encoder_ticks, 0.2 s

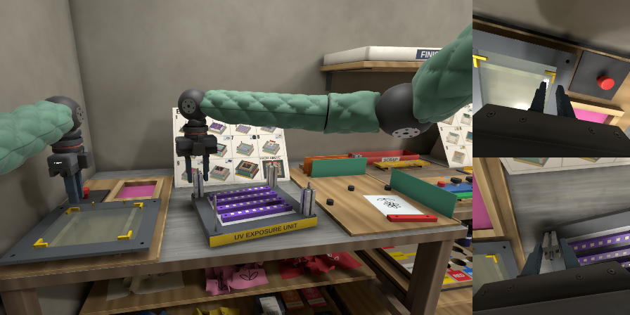R joints 51 27 -60 81 55 -93 59, 861 -140 89, 0 0 -100, -26 -97 0, 36. L joints 47 15 -40 64 37 -97 92, 949 163 74, 0 1 -100, 91 -41 0, 20. Torso joints 828. Base. Camera 213 161 353, 80 -54 -28, -56 -83 0
2629,2360,1367,2974,2669,993,2718,36,2588,2221,1598,2776,2468,950,3092,20,828,0,0,2048

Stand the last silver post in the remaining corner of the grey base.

2644,2371,1382,3005,2684,957,2727,36,2587,2221,1598,2776,2468,950,3092,20,828,0,0,2048
